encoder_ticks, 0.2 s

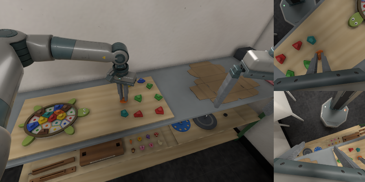R joints 103 52 -76 129 -68 103 -100, 440 -243 262, 0 0 -100, 0 100 0, 128. L joints 94 37 -103 107 -90 79 -117, 584 178 52, 0 0 -100, 9 100 0, 15. Torso joints 646. Base. Camera 136 16 574, 69 14 -71, 20 -98 0
3222,2639,1179,3512,1271,3222,913,128,3116,2474,875,3260,1021,2944,721,15,646,0,0,2048

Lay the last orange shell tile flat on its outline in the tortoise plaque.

3222,2639,1179,3512,1272,3222,914,128,3148,2526,886,3310,1044,2969,820,0,646,0,0,2048
